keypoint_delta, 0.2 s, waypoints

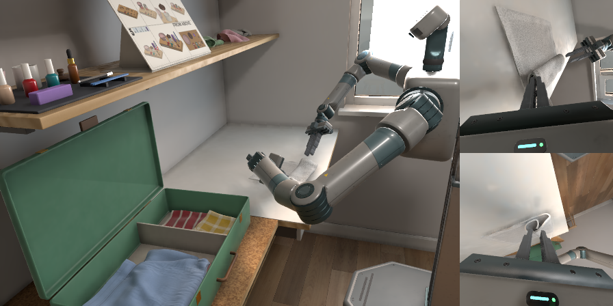R 344 675 1600, -45 58 -68, 56 -40 -72, 21. L 192 692 1381, 45 59 67, 43 -80 41, 4. Base. Camera 738, -2 38 93, 100 7 0

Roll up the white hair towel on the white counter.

R500500500495493498506506502 L500500500498504498502496502 B500500500
